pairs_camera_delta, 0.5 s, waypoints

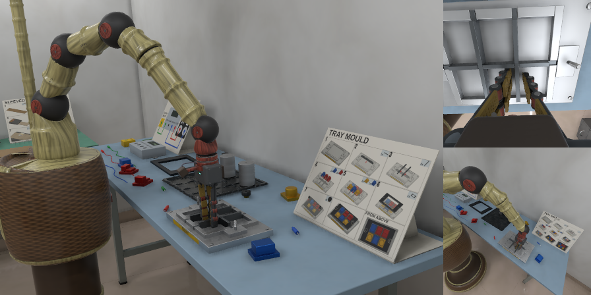R -31 218 1432, 6 97 23, 46 17 -87, 23. Base. Camera 1376, -7 -97 -23

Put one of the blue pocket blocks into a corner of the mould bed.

position x=-2 y=-16 z=-4 rotation rx=+0.0 ry=+0.3 rz=+0.1 grip=-1 | base forward=+0 left=+0 turn_left=+0.0
